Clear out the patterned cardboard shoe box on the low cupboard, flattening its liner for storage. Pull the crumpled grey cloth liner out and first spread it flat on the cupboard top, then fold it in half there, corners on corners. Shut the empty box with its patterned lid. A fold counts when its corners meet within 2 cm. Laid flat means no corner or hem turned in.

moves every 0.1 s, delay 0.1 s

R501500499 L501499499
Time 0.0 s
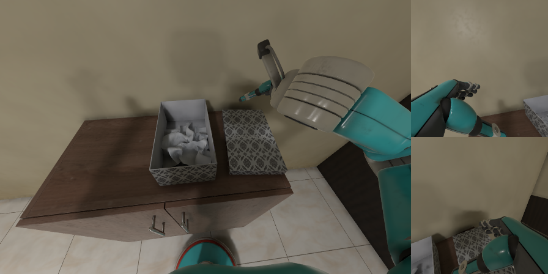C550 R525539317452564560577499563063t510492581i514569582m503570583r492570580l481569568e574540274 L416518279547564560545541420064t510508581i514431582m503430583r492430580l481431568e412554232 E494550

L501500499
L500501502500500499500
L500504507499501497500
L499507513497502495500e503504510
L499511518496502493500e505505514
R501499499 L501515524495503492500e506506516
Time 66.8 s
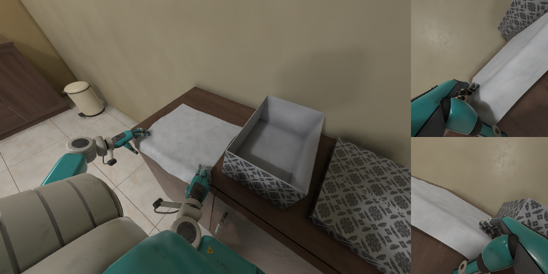C549 R490593294485577562551452572063t510492581i514570582m503570583r492570580l482568568e531582230 L440596329547584528450551430064t510508581i514429582m503426582r492426579l481432568e427567259 E536549

R508498502507497503500r500501500 L500494500512501489500i500501500
R508498503505497503500 L503494503513502489500i500497499r500504501
R508499504503498502500 L505495505511501490500m500495500r500495499
R507500505 L505497506507501493500m500492499r501492498
R505499504 L504498504504501496500m500492499
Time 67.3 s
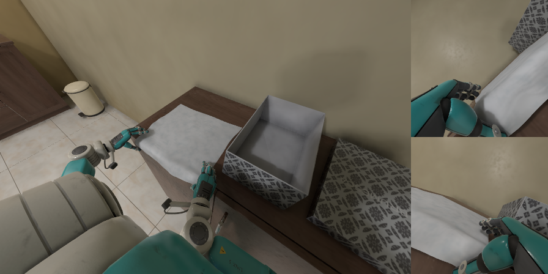C549 R494592296478570568550449570063t510492581i514570582m503570583r492570580l482568568e536581229 L442593331562566543460573445064t510508581i514432583m502436584r491435582l481432568e432572261 E536549

R502499502
hold
L501499499r500499500
hold
Rt499501500
hold
R499499497 L500496497500499501500t499498501
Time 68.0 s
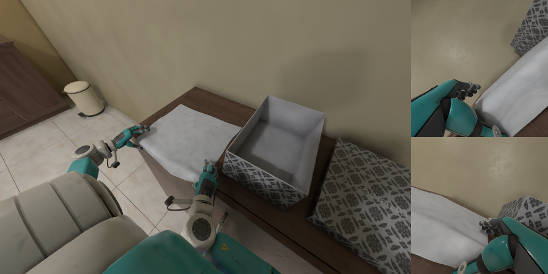C549 R494592297478570568550448570063t510492581i514570582m503570583r492570580l482568568e537581230 L443593332564564543461575446064t510509581i514432583m502430583r492430580l481432568e434572263 E536549

R497499494 L498489494499498503500e492496489
R495499491e498500500 L498479493498498505500
R494499490 L502469494498498505500t501500500
R495500491 L511467502498497505500t500501500
L523473513498497505500
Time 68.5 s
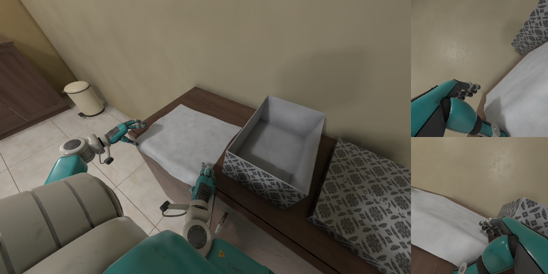C549 R492592294478570568550448570063t510493581i514570582m503570583r492570580l482568568e536581229 L443583330558569543458571443064t510507581i514432583m502430583r492430580l481432568e429570257 E536549

L534481523498497505500
L541490529498497505500e495489525
R500499499 L545496532498498505500
L546499533497498505500
L546500533497497505500
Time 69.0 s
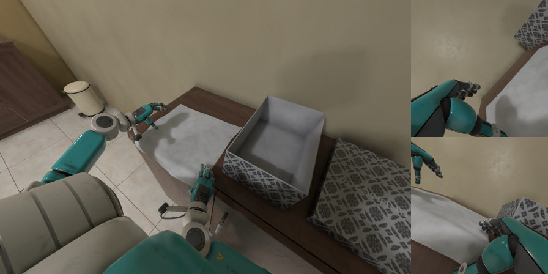C549 R492592293478570568550448570063t510493581i514570582m503570583r492570580l482568568e536582229 L462577344549576543455564438064t510508581i514432583m502430583r492430580l481432568e426564265 E536549

L545501532498497505500
L541504531499497504500e522489542
L537507530e534505534
L533510525
L525513516500500501500
